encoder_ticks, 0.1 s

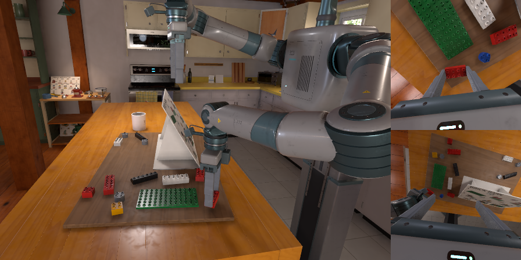R joints 107 12 -88 85 -74 97 -106, 603 16 1347, 0 0 -100, 0 -100 0, 128. L joints 67 46 -86 115 70 -85 39, 519 224 1009, 0 -1 -100, -50 -86 0, 62. Torso joints 916. Base. Camera 702 809 1430, -20 -93 -32, -98 20 3
3267,2187,1050,3017,1208,3154,846,128,2813,2573,1068,3359,2846,1081,2492,62,916,0,0,2048

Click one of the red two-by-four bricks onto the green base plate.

3266,2187,1050,3016,1208,3153,845,128,2850,2515,1093,3262,2890,1049,2514,53,916,0,0,2048
